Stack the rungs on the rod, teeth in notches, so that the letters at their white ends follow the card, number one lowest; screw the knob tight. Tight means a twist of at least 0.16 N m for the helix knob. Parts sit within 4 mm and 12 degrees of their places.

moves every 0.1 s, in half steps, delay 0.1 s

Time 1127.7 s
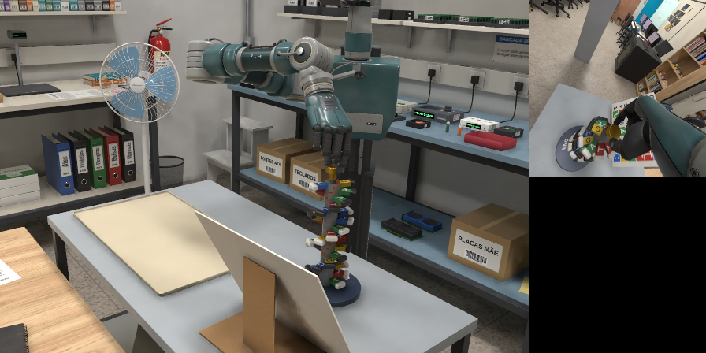C519 R540578500500600500532500405012t513528624i516566625m507544569r490542562l478541556e469538577

Rt501496499i499505500
Rt500496499i501505500
Rt494498500i506502500
Rt488502500i512498500
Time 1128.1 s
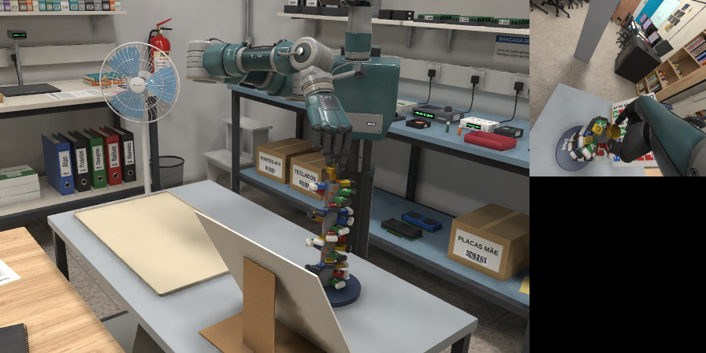C519 R540578501500600500532500405018t514524623i516571625m507544569r490542562l478541556e469538577

Rt484507500i514493500
Rt489509500i511492500
Rt497509500i503491499
Rt506511500i496489498
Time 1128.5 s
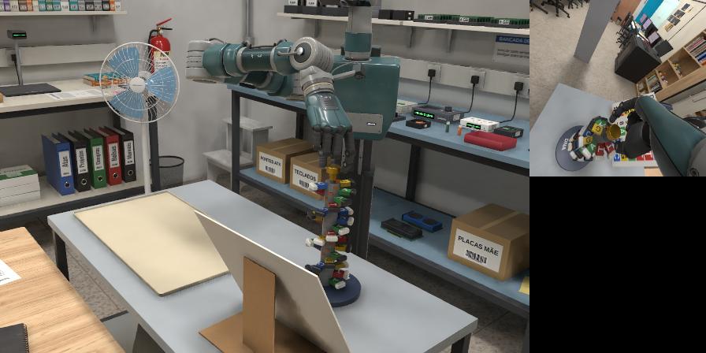C519 R540578501500600500532500405008t498531624i532564625m507544569r490542562l478541556e469538577

Rt510513498i492487496
Rt512509499i494491497
Rt512508499
Rt513508499i495491497
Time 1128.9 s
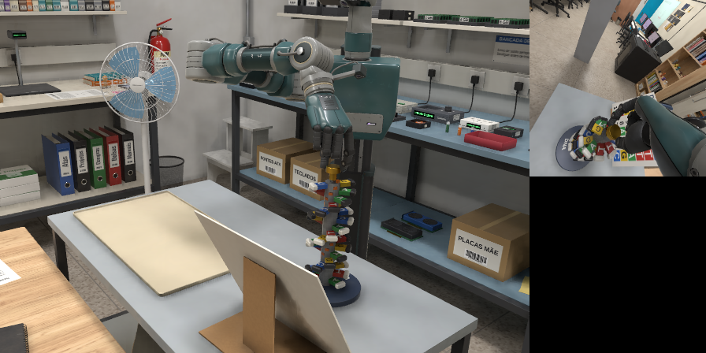C519 R540578501500600500532500405003t501534624i528560625m507544569r490542562l478541556e469538577

Rt513509498i494491496
Rt513510497i493491496
Rt513511496i493490495
Rt513512496i494489496
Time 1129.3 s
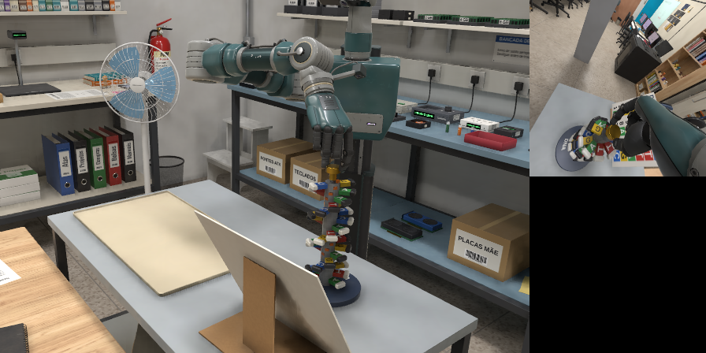C519 R540578501500600500532500405009t506530624i524563625m507544569r490542562l478541556e469538577

R503500503t512514496i495488496
hold
Rt504500500i497501500
Rt502497499i498504500
